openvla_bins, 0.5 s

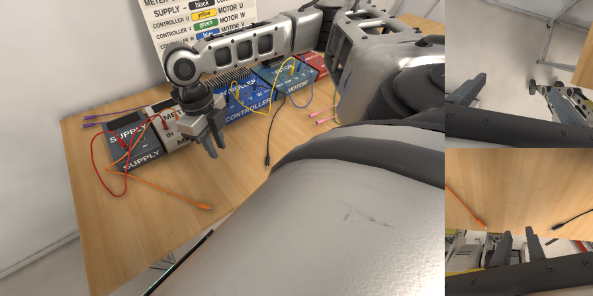R -14 2 451, 27 70 66, 54 -68 50, 25. L -488 295 109, -11 44 89, 83 -46 33, 110. Base. Head -43 54. Camera 478, 0 -58 -81

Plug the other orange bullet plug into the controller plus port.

89 183 119 102 150 73 57 128 128 128 128 128 128 255 128 128 128 128 128
